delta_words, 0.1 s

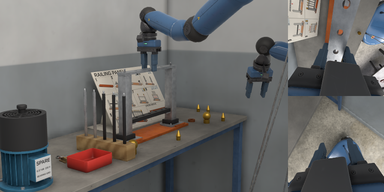R 473 301 1795, -5 93 37, 99 0 14, 56. L 21 192 1837, 0 100 1, 81 0 -59, 40. Base. Camera 483, 0 17 99, 100 1 0

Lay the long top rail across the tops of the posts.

R right 0 L right 1 down 1 near 1 open 16 B500500500
